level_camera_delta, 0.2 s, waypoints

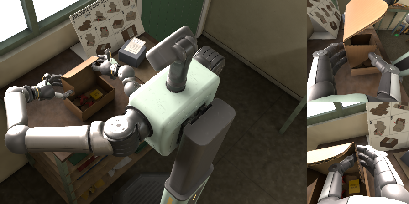R -173 1323 1161, -66 44 61, 72 11 69, 0, tips 0 -8 144, 23 5 146, 0 8 146, -23 11 147. L -301 1341 1017, 71 42 57, 63 1 -78, 54, tips 0 36 145, 23 -36 147, 0 -35 146, -23 -36 147. Base. Camera 2348, 7 81 58, 100 -8 0

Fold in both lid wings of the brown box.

R498500494499503502500t500512494i500497499m500493497r500487495 L505500490506495506500t500500500i500501499m500500500r500500500 B500500500
